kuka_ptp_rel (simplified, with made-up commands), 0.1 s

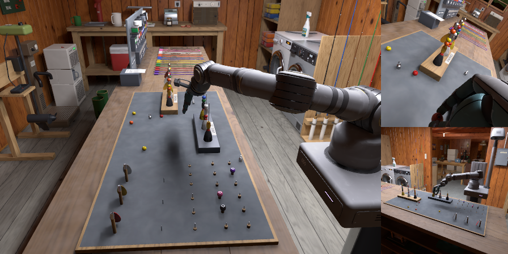R joints -22 73 -82 87 65 43 41, 537 -311 113, 31 -2 -95, -7 -100 0, 4, tips 13 27 105, 13 51 105, 5 37 59. Torso joints 583. Base. Camera 571 638 535, -5 -88 -46, -100 6 0

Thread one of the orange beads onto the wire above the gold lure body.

PTP_REL {A1 -0.43, A2 -3.20, A3 0.77, A4 1.91, A5 1.52, A6 -1.09, A7 -7.18}
GRIP(0.0)
SET_torso({t1 -0.8})
